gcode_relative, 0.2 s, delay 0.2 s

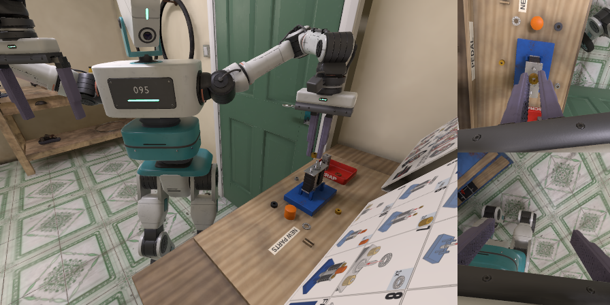R 304 -166 1158, 0 0 -100, 0 -100 0, 128. L 266 512 1031, 0 1 -100, -51 -86 0, 15. Camera 784 307 1309, -88 -6 -48, -5 100 -2

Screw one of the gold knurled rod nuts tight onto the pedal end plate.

T2 G91 G1 X-0.2 Y0.1 Z-5.3 A0.0 B0.0 C0.0 S0.4
